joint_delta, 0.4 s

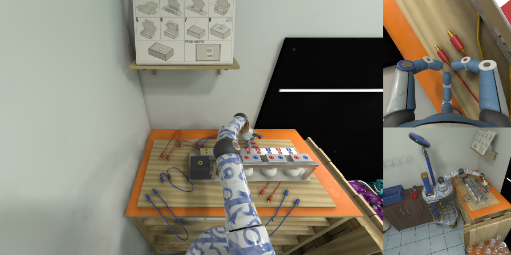R joints -9 78 -54 49 32 51 -130, 728 -225 888, 19 -47 -86, -30 81 -50, 19, tips 0 -18 133, 15 8 132, -15 9 133. Torso joints 568. Base. Head 0 40. Camera 25 151 1602, 76 0 -64, 0 -100 0

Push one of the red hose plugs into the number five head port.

R496515483498524499495499t500500500i500500500m500500500 B500500500
